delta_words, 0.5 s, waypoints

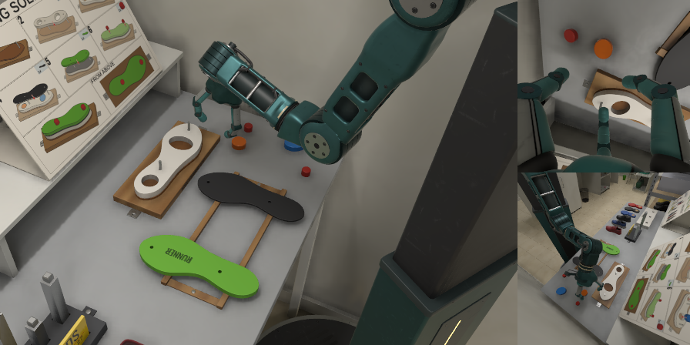R -24 844 1013, -14 98 15, -51 6 -86, 81, tips 0 -66 152, 35 20 153, -34 20 152. Base. Camera 934, 5 71 71, 100 -8 0

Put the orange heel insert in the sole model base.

R right 48 down 22 away 11 tipnear 9 cw 3 tipright 8 close 20t500522500i496497500m504497500 B500500500
